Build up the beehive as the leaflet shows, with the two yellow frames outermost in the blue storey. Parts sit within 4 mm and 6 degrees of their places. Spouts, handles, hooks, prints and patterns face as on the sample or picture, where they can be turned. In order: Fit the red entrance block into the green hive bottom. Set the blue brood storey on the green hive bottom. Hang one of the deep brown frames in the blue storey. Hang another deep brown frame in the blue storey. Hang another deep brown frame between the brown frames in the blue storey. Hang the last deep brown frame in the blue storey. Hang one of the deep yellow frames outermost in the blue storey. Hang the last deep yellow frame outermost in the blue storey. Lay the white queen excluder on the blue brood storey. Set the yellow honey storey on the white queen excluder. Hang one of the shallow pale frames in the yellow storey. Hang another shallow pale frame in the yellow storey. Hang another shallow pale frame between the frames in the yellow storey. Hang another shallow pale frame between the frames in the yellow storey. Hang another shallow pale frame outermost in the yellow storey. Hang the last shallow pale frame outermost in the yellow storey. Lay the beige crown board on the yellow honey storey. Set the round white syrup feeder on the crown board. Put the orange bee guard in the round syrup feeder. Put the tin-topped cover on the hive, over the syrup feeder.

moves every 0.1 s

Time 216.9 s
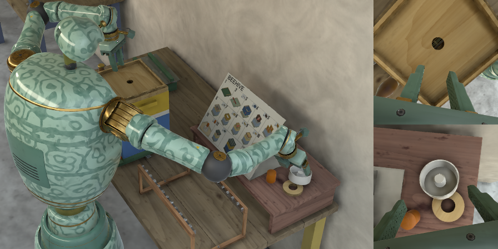C539 R598863637531589534578496438098e525803574 L437825735515599493459499409037e360780763

R511500500501502498500 L473494543497487493500
L474494543498487492500
L475494543498488492500
L476495540498489493500
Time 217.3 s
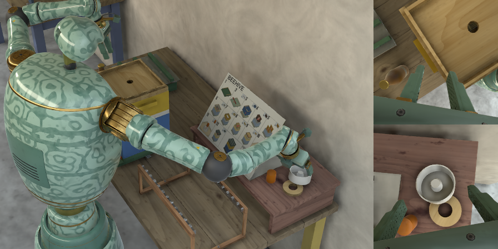C539 R601863637533588534577496436098e525805576 L424822756529595493478499402037e340785760

L482496530499491495500
L488497519500494497500
L495498509500497498500
hold
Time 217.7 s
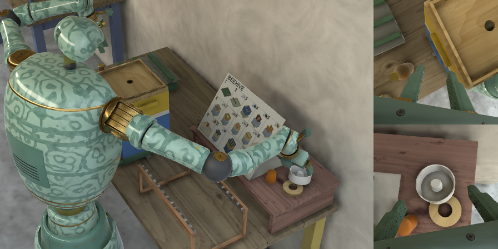C539 R601863637533588534577495436098e525805576 L420821763534594494485499401037e332786757

hold
hold
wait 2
R501499499
L499500499
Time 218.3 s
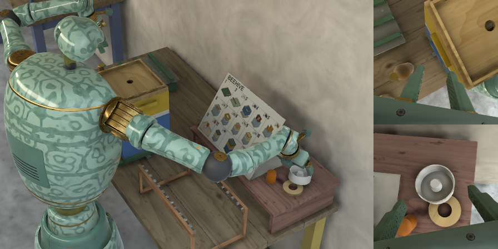C539 R601863637533588534577495436098e525805576 L420822763534594494485499401037e332786757

hold
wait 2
R501504502
R503510504
R505517507
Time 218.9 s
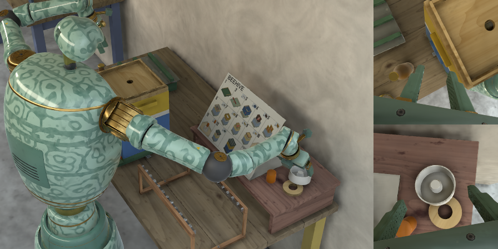C539 R602865638533588534577495436098e525807577 L420822763534594494485499401037e331786757

R507522509
R508523509
R508521508
R506517506
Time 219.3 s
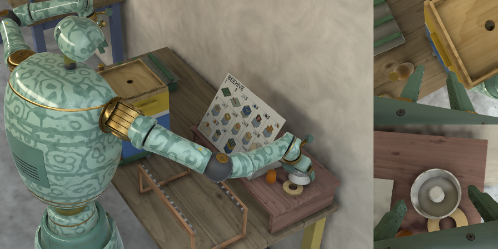C539 R605873641533588534577496436098e526814585 L420822763533594494485499401037e331786757

R505512505
R502507503
R501502501
hold
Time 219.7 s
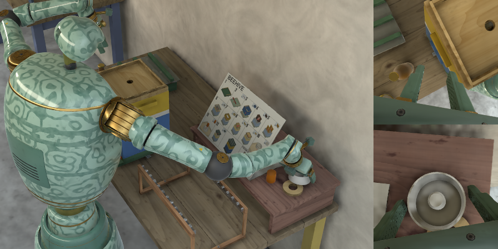C539 R607878643533588534577496436098e527816589 L420822763534594494485499401037e332786757

R500499499500500499477
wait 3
R500499500500500500494
hold
hold
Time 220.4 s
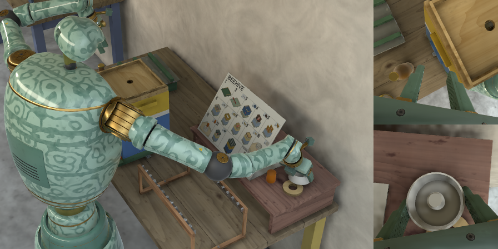C539 R607878643534588534577495436079e527816588 L420822763533594494485499401037e331786757

hold
R499491500
R499480500
R500464499
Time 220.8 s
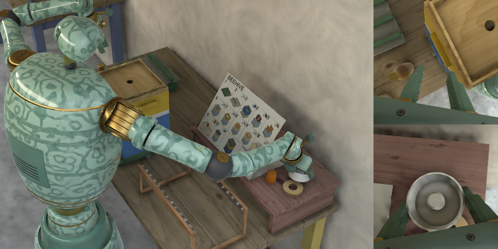C539 R607873643534588534577495436079e527815587 L420822763533594494485499401037e332786757

R500451499
R499444499
R499442500
R500441500501500501500
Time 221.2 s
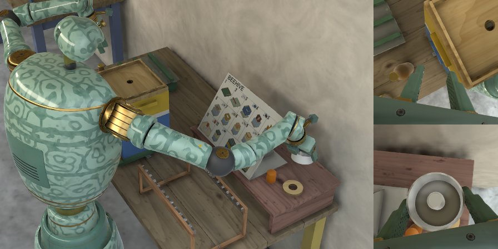C539 R606849643534588534577495436079e528806583 L420822763534594494485499401037e332786757

R500442500
R496443502
R491444505500499500500
R481449511500498499500
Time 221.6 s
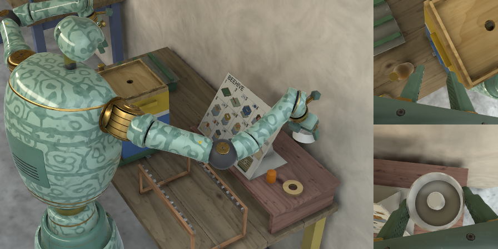C539 R604826644533588535577495437079e529800584 L420822763533594494485499401037e332786757

R470458517501497499500
R460472522502496500500
R453484526502495500500
R450494528501495500500
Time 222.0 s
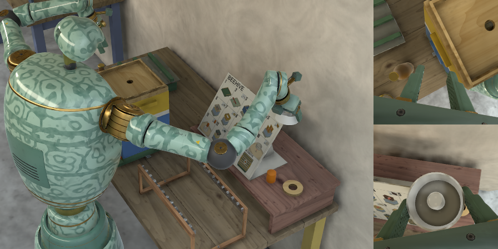C539 R587815653533586538580495441079e528796580 L420822763533594494485499401037e332786757

R449498529502495500500
R448501530502495501500
R448502530502494501500
R448501529502494500500
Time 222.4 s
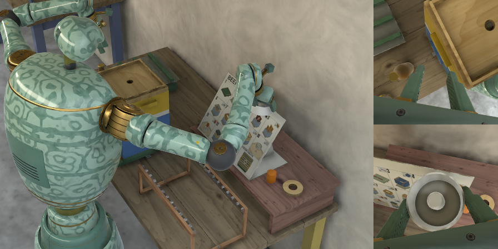C539 R566815665531585542584496446079e528796579 L420822763533594494485499401037e332786757

R448501529502495500500
R448502530502495501500
R448503530502495501500
R448503530502494500500
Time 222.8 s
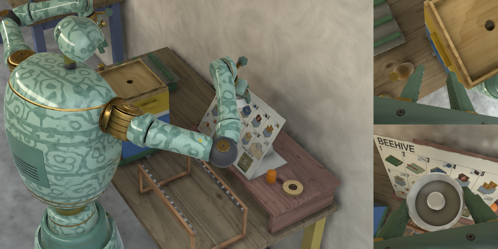C539 R545816677529584546587496452079e530798585 L420822763533594494485499401037e332786757

R448503529502494500500
R449503528501495500500
R449503528501495500500
R449503528502495500500
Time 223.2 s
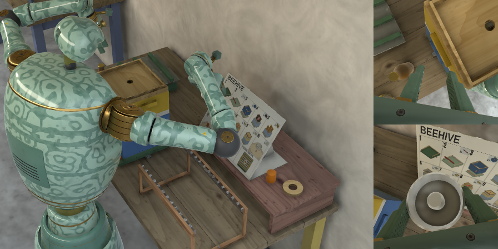C539 R524817689526583549591497458079e533802599 L420822763533594494485499401037e332786757

R449503528502495501500
R449503528502495500500
R449503528502495500500
R449503528502495500500
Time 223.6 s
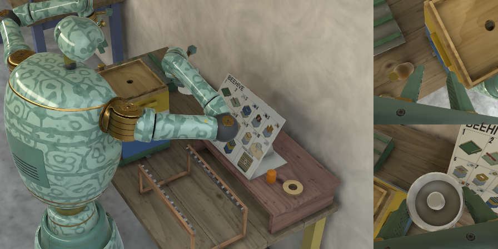C539 R503819701523582553593498464079e533802618 L420822763533594494485499401037e332786757

R450503528502495500500
R450503528502495500500
R449503528502495500500e482500551
R449502528502495501500e478501550
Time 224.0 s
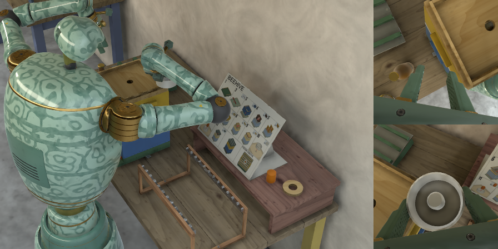C539 R482820714519580557596498471079e527801640 L420822763533594494485499401037e332786757

R449503527502495501500e475501548
R450503527502495500500e472500545
R450503528502495500500e469501542
R451502527502495500500e466503539
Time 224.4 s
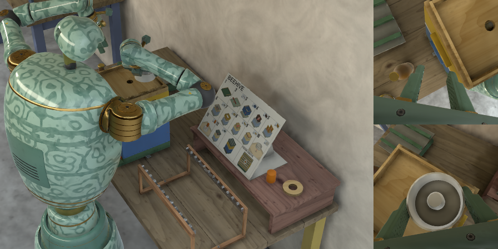C539 R461822725515579560597499477079e516801659 L420822763533594494485499401037e332786757

R453503525502495501500
R464502519501496501500
R477501513501497501500
R489500506
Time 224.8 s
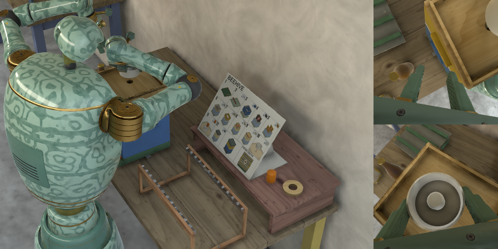C539 R447823733512578561598500482079e504802670 L420822763534594494485499401037e332786757

hold
hold
hold
R501508499
R502517499501500499500
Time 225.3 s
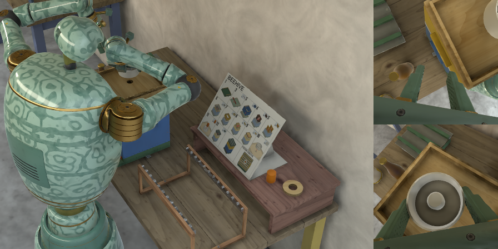C539 R447824733511578561598500482079e504803670 L420822763534594494485499401037e331786757

R502522499
R501521499501500500500
R500517499
R500511499e499513496
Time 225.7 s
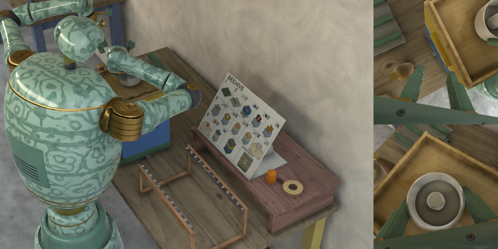C539 R448833733512577562598500482079e504810668 L420822763534594494485499401037e331786757

R500505499
hold
hold
R500501500500500500524
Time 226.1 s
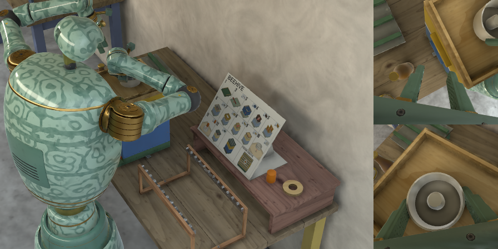C539 R448834733512577562598500482079e504812668 L420822763534594494485499401037e331786757

hold
hold
R500499499
R500494499
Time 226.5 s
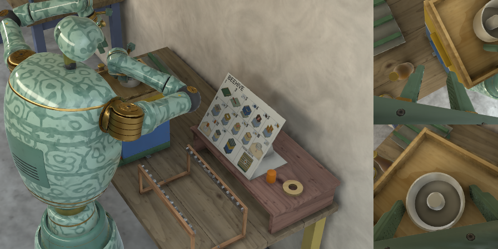C539 R448834733512577562598500482103e504812668 L420822763534594494485499401037e332786757

R500486499
R501478499
R503474497
R513476489499498500460
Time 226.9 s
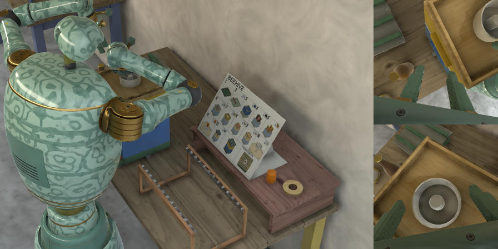C539 R449827732512577562598500482103e505806669 L420822763534594494485499401037e332786757

R528483479498497500460
R540490471497495500473e535501465
R546495467497495500500e536508456
R547499466496495500500e534510450
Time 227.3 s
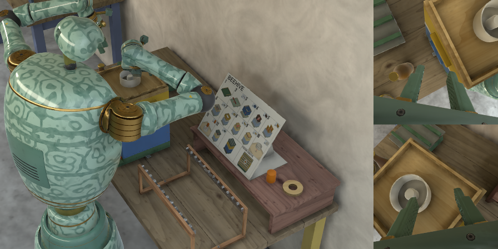C539 R463821722508579561599499488057e518805656 L420822763534594494485499401037e332787757

R547500466496495500500
R547501466496495500500
R547501466496495500500
R547501466496495500500e516507440
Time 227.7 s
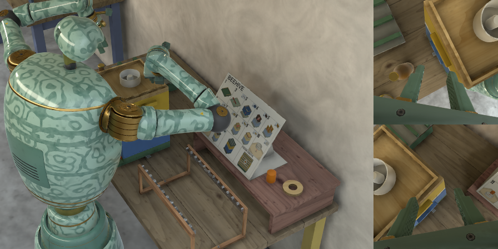C539 R483821708503582557600499496057e529807632 L420822763534594494485499401037e331786757

R547501465496495500500e511506440
R547501465496495500500
R548501466496495500500
R547500466497495500500
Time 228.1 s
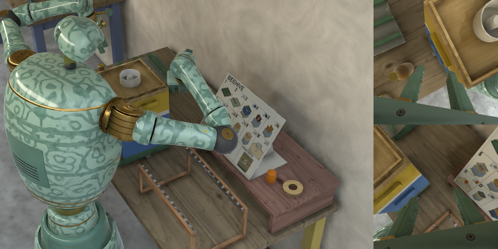C539 R502822694499585552600499504057e532808607 L420822763534594494485499401037e331786757

R547500466497495500500
R547500466496495499500e494491455
R547501466496494499500e492490460
R547501466496494499500
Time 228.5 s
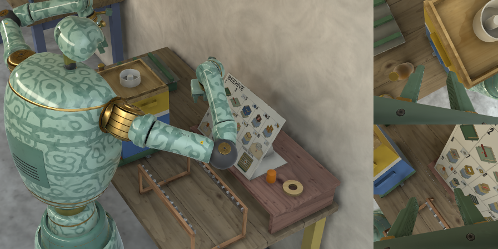C539 R522822679495588548599499512057e530804587 L420822763534594494485499401037e331786757

R547500466496495499500
R546500466496495499500
R546500466497495499500
R547501465497495499500
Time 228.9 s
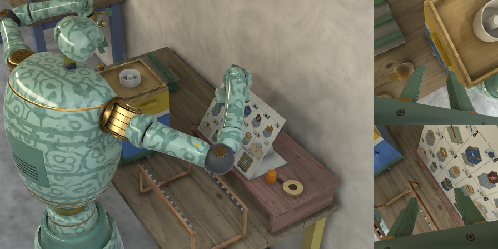C539 R541822665492590543598500519057e526798576 L420822763534594494485499401037e331786757

R547500465496495498500
R547500466496495498500
R547500467496495499500
R546504467496495499500
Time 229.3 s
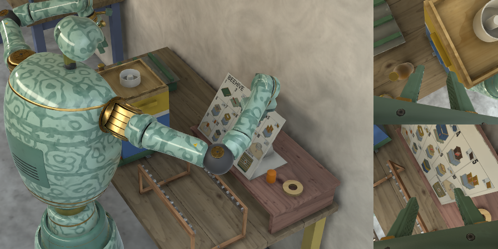C539 R561822651490592538596500527057e526797575 L420822763534594494485499401037e331786757

R545510467496495498500
R541521471497495498500
R534534476497496498500
R524546483
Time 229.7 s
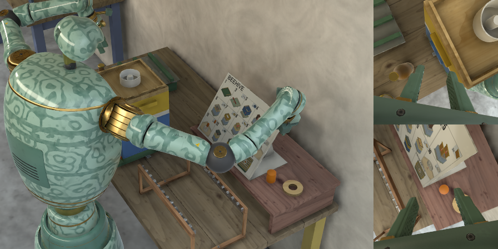C539 R578830638488593534594499534057e528800580 L420822763534594494485499401037e331786757

R513554491498499499500
R505556497
R501557500
R500548500
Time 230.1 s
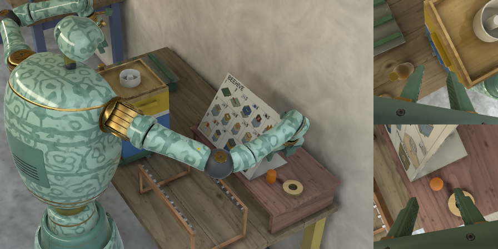C539 R582853636488594533594500535057e527808581 L420822763534594494485499401037e331786757

R500534500
R500519500
R499508500
hold
